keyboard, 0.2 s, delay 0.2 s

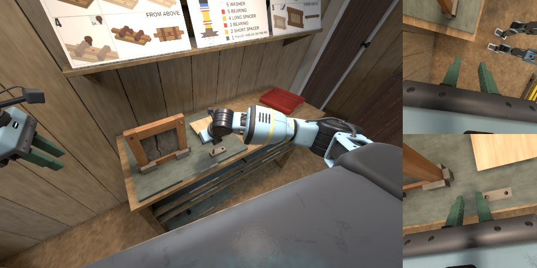R 26 502 461, -22 88 41, 87 -1 48, 24. L -349 295 211, 21 97 12, 51 0 -86, 34. Base. Head -20 45. Camera 659, 0 71 71, 100 0 0

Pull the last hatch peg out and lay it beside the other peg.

R> a10 r12 s6 i7 j4
